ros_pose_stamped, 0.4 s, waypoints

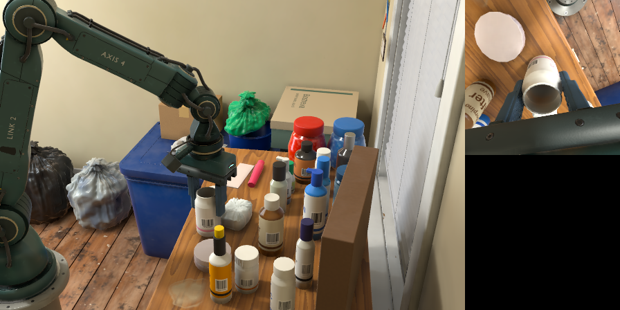R 352 -127 75, 0 0 -100, -42 91 0, 49. Camera -82 -863 656, 49 73 -48, 83 -56 -1
pose: {position: {x: 0.3522, y: -0.1274, z: 0.0746}, orientation: {x: 0.215, y: -0.977, z: 0.002, w: 0.001}}
gripper: {position: 0.0488}

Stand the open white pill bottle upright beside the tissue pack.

pose: {position: {x: 0.3520, y: -0.1274, z: 0.0621}, orientation: {x: 0.215, y: -0.977, z: 0.002, w: 0.001}}
gripper: {position: 0.0391}
